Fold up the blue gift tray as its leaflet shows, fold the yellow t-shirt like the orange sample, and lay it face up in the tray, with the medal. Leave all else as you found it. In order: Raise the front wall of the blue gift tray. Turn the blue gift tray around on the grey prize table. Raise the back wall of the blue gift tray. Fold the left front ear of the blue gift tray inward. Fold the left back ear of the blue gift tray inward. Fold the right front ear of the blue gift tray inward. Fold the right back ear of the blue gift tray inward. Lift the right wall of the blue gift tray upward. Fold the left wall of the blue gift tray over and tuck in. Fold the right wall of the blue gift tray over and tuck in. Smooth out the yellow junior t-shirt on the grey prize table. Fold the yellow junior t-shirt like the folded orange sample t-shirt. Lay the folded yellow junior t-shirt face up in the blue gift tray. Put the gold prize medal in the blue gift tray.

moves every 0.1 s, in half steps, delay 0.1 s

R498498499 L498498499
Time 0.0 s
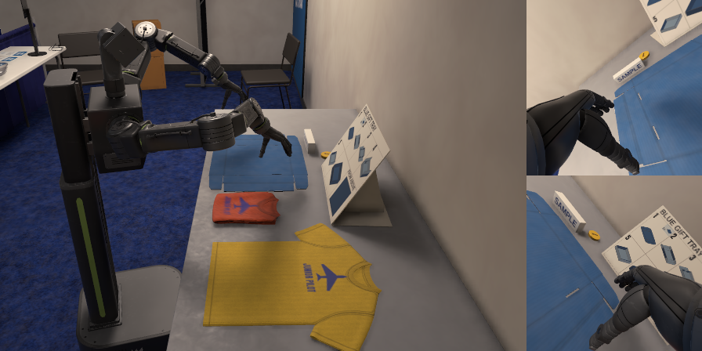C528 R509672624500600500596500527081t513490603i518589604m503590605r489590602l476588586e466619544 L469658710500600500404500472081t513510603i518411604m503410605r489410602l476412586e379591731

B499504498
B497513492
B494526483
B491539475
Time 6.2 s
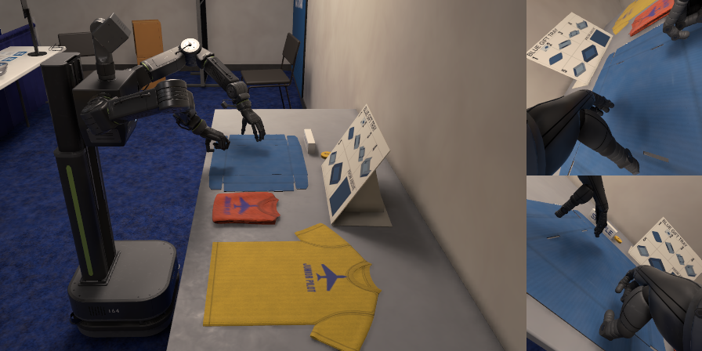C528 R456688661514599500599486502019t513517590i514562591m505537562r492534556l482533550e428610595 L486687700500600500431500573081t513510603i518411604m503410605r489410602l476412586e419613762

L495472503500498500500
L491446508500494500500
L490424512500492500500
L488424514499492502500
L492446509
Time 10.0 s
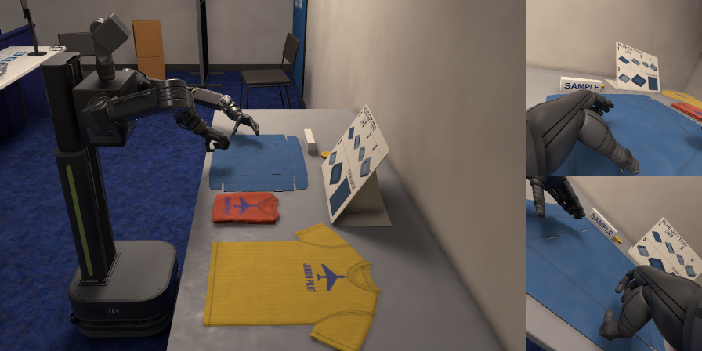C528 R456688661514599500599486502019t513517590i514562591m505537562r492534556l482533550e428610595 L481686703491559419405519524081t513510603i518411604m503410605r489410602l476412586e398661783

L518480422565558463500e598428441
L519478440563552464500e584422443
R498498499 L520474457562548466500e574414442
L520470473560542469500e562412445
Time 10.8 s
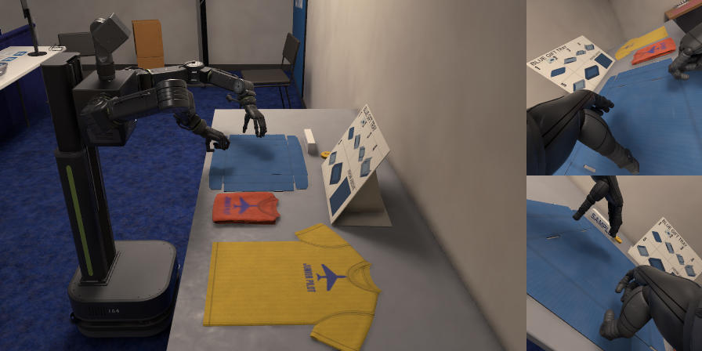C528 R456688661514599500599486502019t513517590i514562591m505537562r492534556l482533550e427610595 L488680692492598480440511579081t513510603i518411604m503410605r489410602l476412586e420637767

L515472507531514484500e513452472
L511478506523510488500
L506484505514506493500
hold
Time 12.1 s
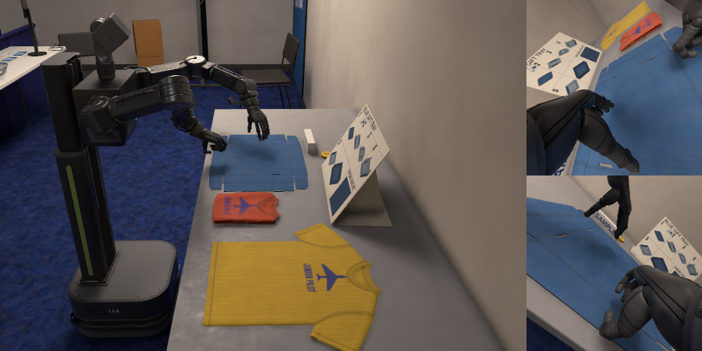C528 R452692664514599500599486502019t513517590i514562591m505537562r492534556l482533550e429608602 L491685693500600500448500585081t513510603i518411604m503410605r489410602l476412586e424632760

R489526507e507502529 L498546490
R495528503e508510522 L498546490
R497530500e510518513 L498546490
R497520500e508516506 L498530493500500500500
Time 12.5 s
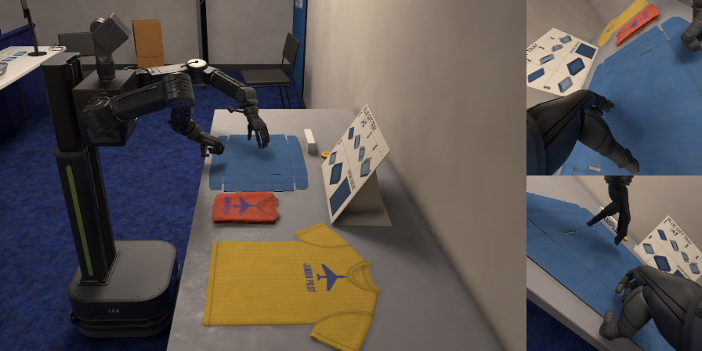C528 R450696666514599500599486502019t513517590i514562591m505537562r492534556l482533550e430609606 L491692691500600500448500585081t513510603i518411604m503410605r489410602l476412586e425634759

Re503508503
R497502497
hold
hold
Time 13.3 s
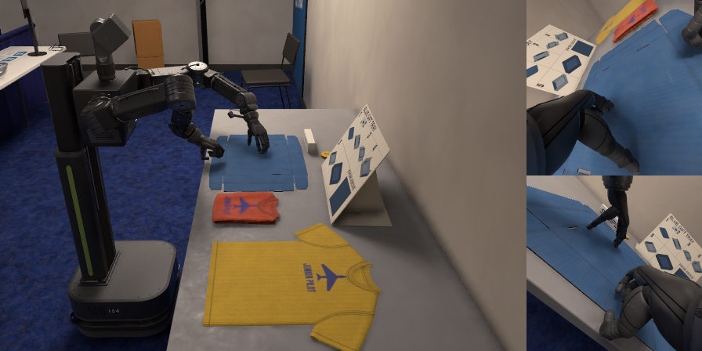C528 R450699665514599500599486502019t513517590i514562591m505537562r492534556l482533550e431611607 L491697690500600500448500585081t513510603i518411604m503410605r489410602l476412586e425637758

L497512500
L497514500
L498514499
L498514499
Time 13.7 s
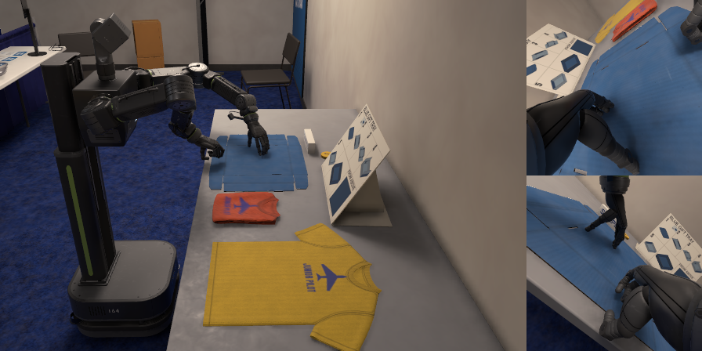C528 R450698666514599500599486502019t513517590i514562591m505537562r492534556l482533550e431611607 L491698691500600500448500585081t513510603i518411604m503411605r489410602l476412586e425638758

R500500500
hold
L497510500
hold
hold
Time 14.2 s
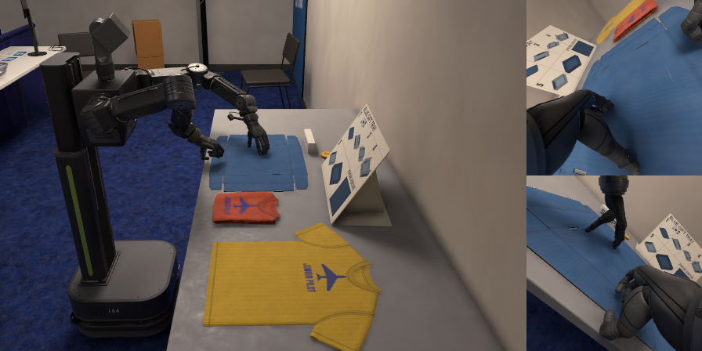C528 R450699666514599500599486502019t513517590i514562591m505537562r492534556l482533550e431611607 L491699691501600499448502585081t513511603i518411604m504411604r489410602l476412586e425639758

Lm500499502
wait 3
Lm499499501
R500502497
R501504498
hold
R500504500 L498510499
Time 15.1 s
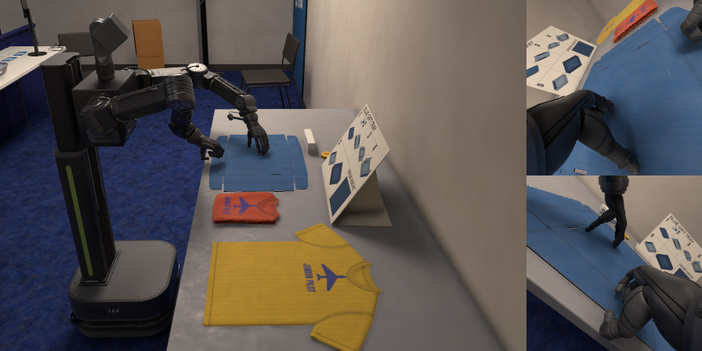C528 R450699666514599500599486502019t513517590i514562591m505537562r492534556l482533550e431611607 L491698691502600498448502585081t513510603i518411604m503411605r489410602l476412586e425639759

R498504499502500501500
R500506497
Lm499498500
R501504498
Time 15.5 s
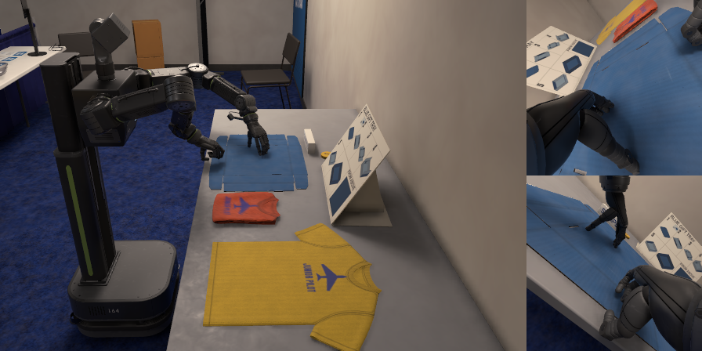C528 R450700666514599501599486502019t513517590i514562591m505537562r492534556l482533550e431612607 L491698691502600498448502585081t513511603i518411604m503411606r489410602l476412586e425639759

R500504500
R500506500
hold
R500506497
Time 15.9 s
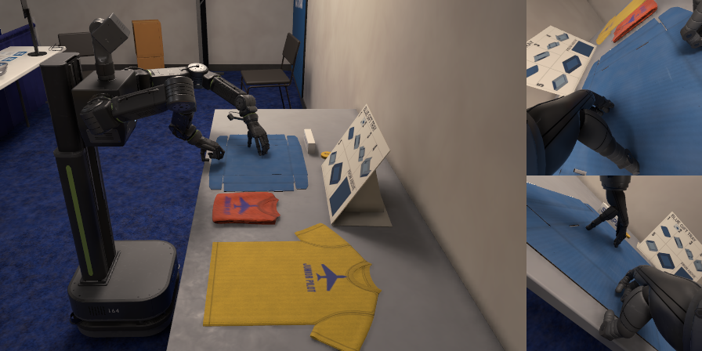C528 R450701666514599501599486502019t513517590i514562591m505537562r492534556l482533550e431613607 L491698691502600499448502585081t513511603i518411604m503411605r489410602l476412586e425639758

Lm499497501
R498506499
R500506500
hold
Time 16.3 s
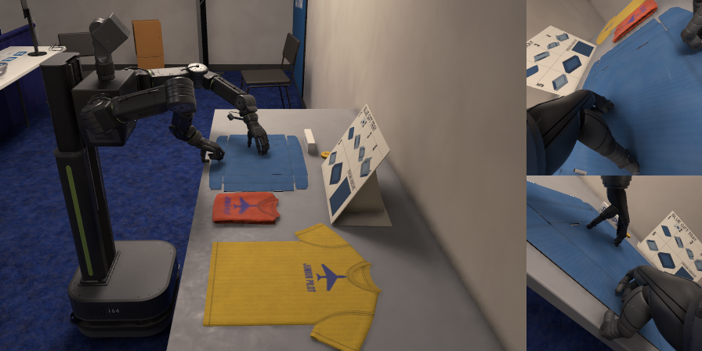C528 R450701665514599501599486502019t513517590i514562591m505537562r492534556l482533550e432613607 L491698691502600499448502585081t513511603i518411604m503411606r489410602l476412586e425638758

Lm499497500
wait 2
R501502498
R503502497
R504502498t501499501
R504502498 Lm499497500
R504502498
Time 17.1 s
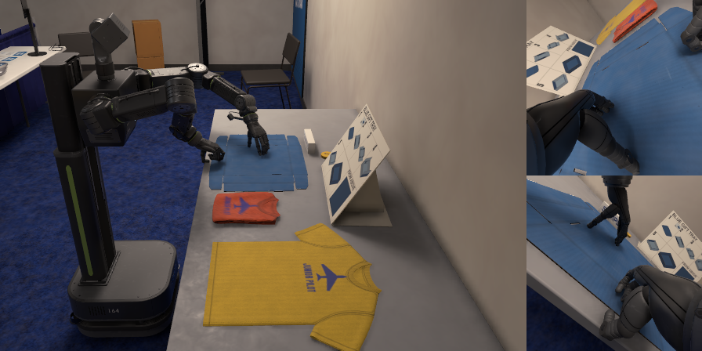C528 R450702666514599501599486502019t514517590i514562591m505537562r492534556l482533550e432613607 L491698691502600499448502585081t513511603i518411604m503411605r489410602l476412586e425639758

R504502498
R506502499
R507502498 Lm500497500
hold
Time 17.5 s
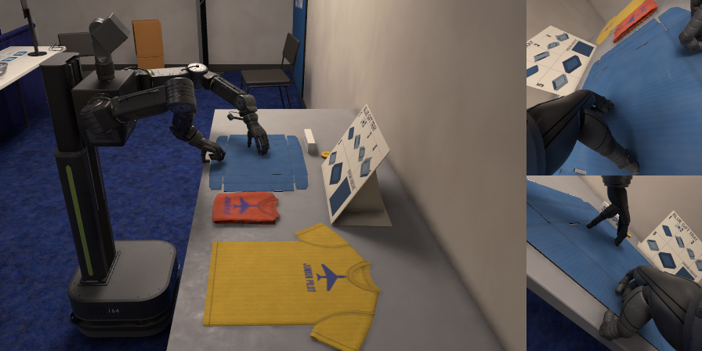C528 R451702666513599501599487502020t514517590i514562591m505537562r492534556l482533550e432613607 L491698691502600499448502585081t513511603i518411604m503410605r489410602l476412586e425639758

R505502497
R504502498
R506502499 Lm499497500
R506502499
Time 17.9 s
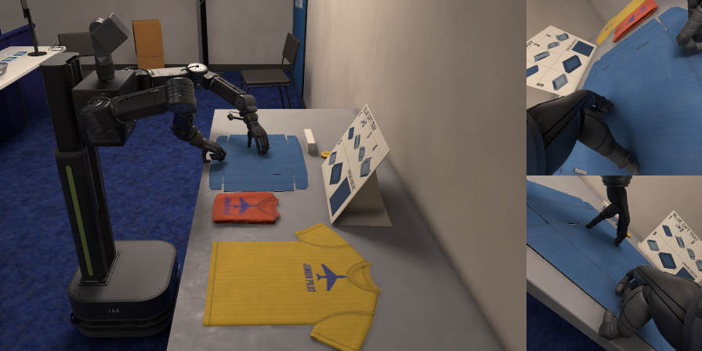C528 R451702666513599501599487502020t514517590i514562591m505537562r492534556l482533550e432613607 L491698691502600499448502585081t513511603i518411604m504410605r489410602l476412586e425639758

hold
R504502498
R505502497
hold
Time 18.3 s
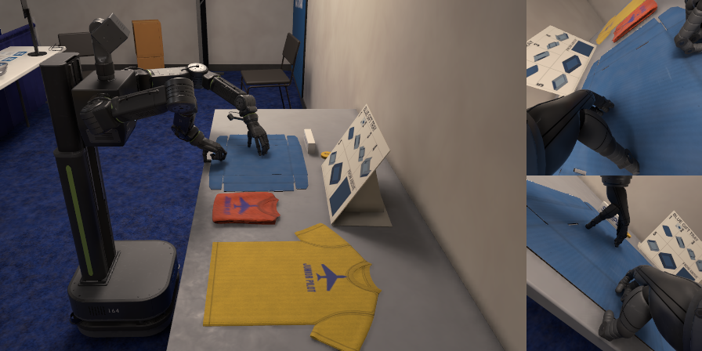C528 R452702666513599501599487502020t514516591i514562591m505537562r492534556l482533550e432613607 L491698691501600499448502585081t513511603i518411604m503409605r489410602l476412586e425639758

hold
Rt499501500 L498510499
Lm500501501
hold
Lm500502501
R504504498 Lm501503501
R507504498t499502500
R508502499 Lm501504501
R508500499500502497500 Lm501505502
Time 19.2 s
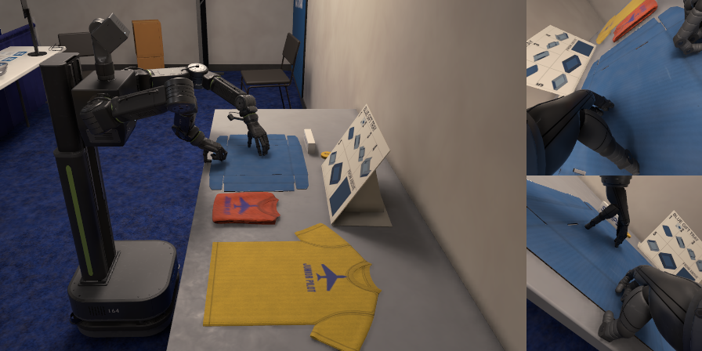C528 R453702666513599501599487502021t514516591i514562591m505537562r492534556l482533550e432613607 L491699690501600499448502585081t512511603i518411604m503407604r489410602l476412586e425639758

R507498498
R506496499 L496512499m501506502
R504494498t500504499 Lm501506502
R504492498 Lm501507502
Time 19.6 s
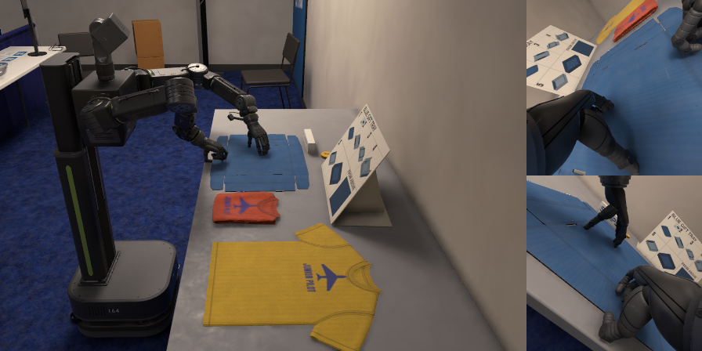C528 R453701666514599500599486502022t513515592i514562591m505537562r492534556l482533550e432613607 L491699690502600499448502585081t512511603i518411604m503408605r489410602l476412586e425639758

R504490498 L497510500t501499500
R506490499t500505498 Lm501508502
R506490499 L497512500
Rt500506497
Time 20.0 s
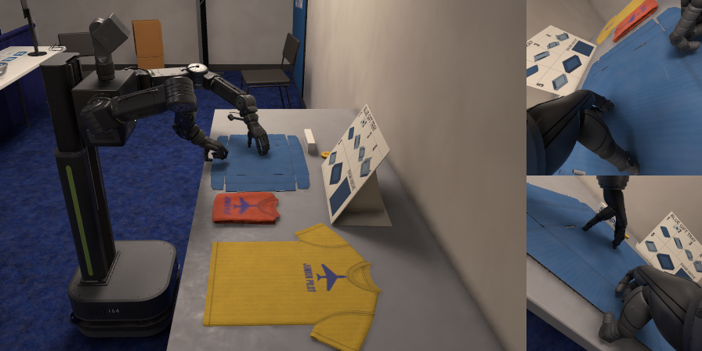C528 R454700665515599500599485501018t513518590i514562591m505537562r492534556l482533550e431612606 L491699690502600499448502585081t513511603i518411604m503408605r489410602l476412586e425639758

R503492500t501500500 Lt500498501m501509503
R500492500t501498501 L494510501
R503490500t500497501
R503492500 Lt500498500m501510502
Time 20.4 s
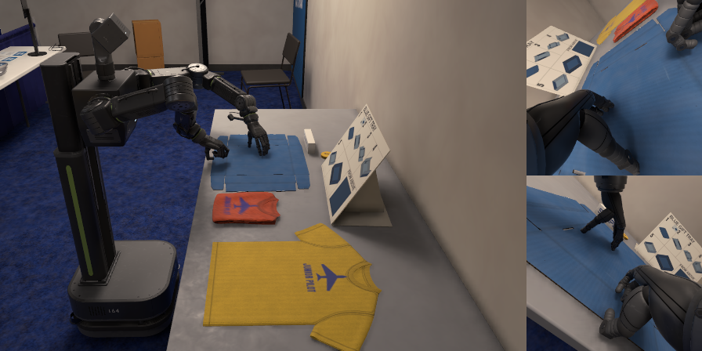C528 R454699666515599500599485501018t514518590i514562591m505537562r492534556l482533550e431611606 L491698690502600498448502585081t513511603i518411604m503408605r489410602l476412586e425639758

R501494498 Lm502510502
hold
Lt500498501
Lm502511502
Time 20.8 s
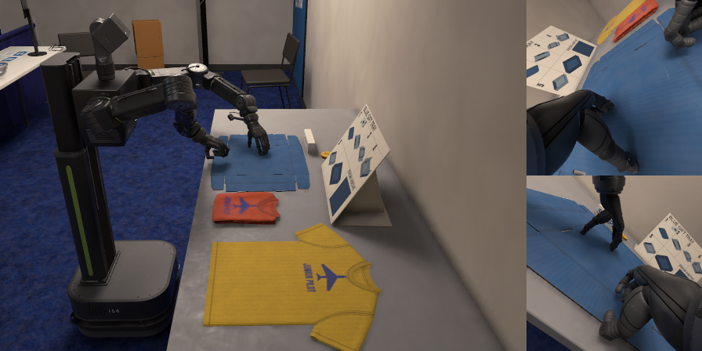C528 R455698665515599501599485501019t514517590i514562591m505537562r492534556l482533550e430610606 L491698690502600498448502585081t513510603i518411604m503409605r489410602l476412586e425639758

Lt501497501
Lm502511501
L494514501
L494518501m502512501
L494520501t500498500m502512502
hold
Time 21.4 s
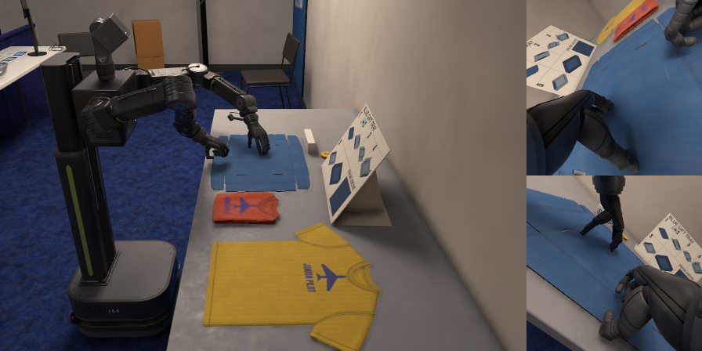C528 R455698665515599500599485501019t514517590i514562591m505537562r492534556l482533550e430610606 L492699690502600499448502585081t513510603i518411604m503409604r489410602l476412586e425639758

L495522503m502513502
Lt501496501
Lm502513503
R502500501 Lt500497500
Lm502514503
hold
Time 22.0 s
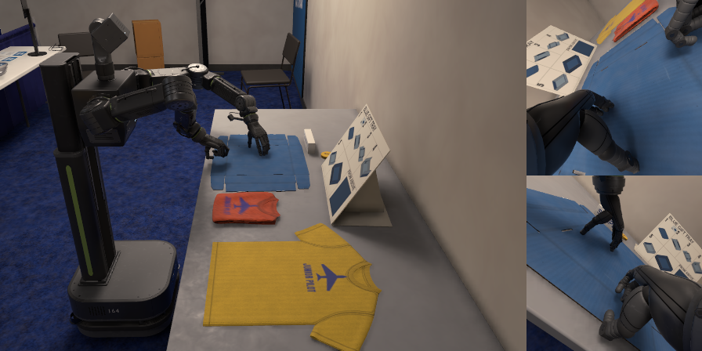C528 R455698665515599500599485501019t514517590i514562591m505537562r492534556l482533550e430611606 L492699690502600499448502585081t513510603i518411604m503409604r489410602l476412586e425639758

hold
Lm501515503
L494524501m501516503
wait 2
R496502505 Lm502516503
R491504511500498503500 Lt500496501m502517503
R487504515
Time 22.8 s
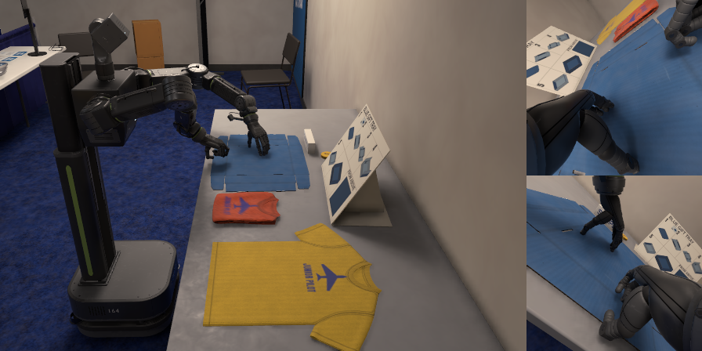C528 R454698666515599500599485501019t514517590i514562591m505537562r492534556l482533550e431611606 L492699690502600498448503585081t513510602i518411604m503409605r489410602l476412586e425639758

R487506515499498504500
R488506514500500503500
R488508514500500503500
R493512512 Lm502517503
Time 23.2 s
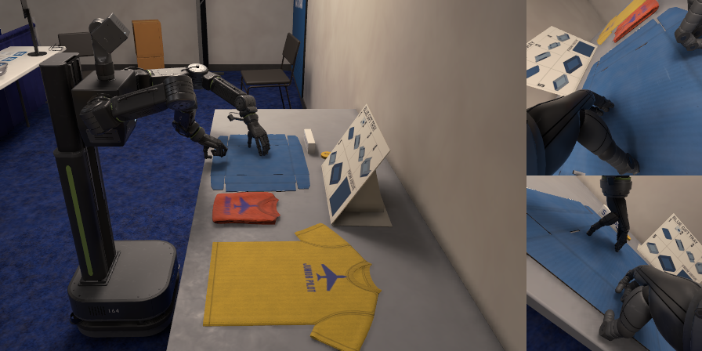C528 R452699669513599500599487502019t514517590i514562591m505537562r492534556l482533550e431612609 L492699690502600498448503585081t513511602i518411604m503409605r489410602l476412586e425639758

R497514513
hold
R499506504 Lt499496501m502518503
R500502500
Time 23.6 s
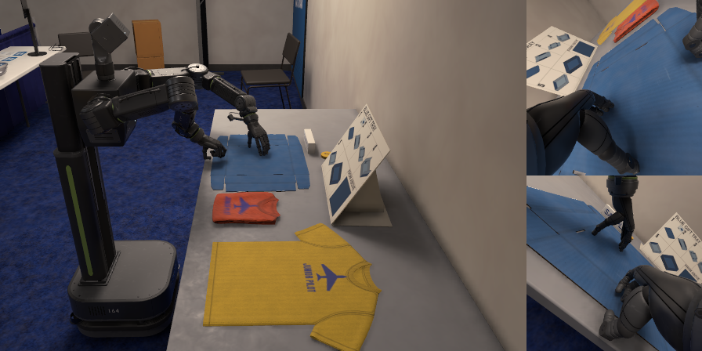C528 R451701671512599500599488502019t514517590i514562591m505537562r492534556l482533550e432613611 L492699690503600498448503585081t513510602i518411604m503409605r489410602l476412586e425639758

hold
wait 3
R503500500
Lm501518502
hold
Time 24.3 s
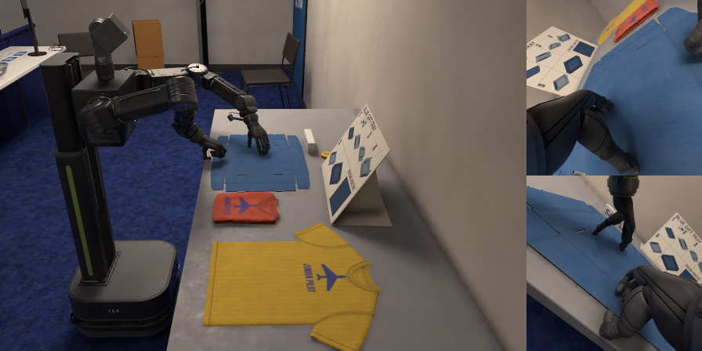C528 R451701671512599501599488502019t514517590i514562591m505537562r492534556l482533550e432613611 L492699690503600498448503585081t513511603i518411604m503410605r489410602l476412586e425639758

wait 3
Lm502518502
hold
hold
R500502500
hold
R500504500
R500504500 Lm502519502
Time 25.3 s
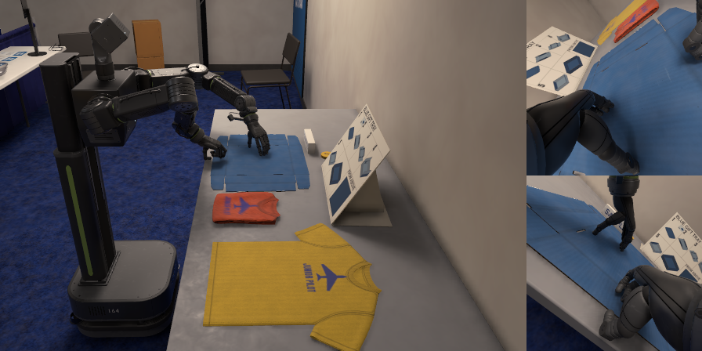C528 R451701671512599501599488502019t514517590i514562591m505537562r492534556l482533550e432614611 L492699690503600498448503585081t513511603i518411604m503410605r489410602l476412586e425639758

R500506500
hold
R503504500
R503504500
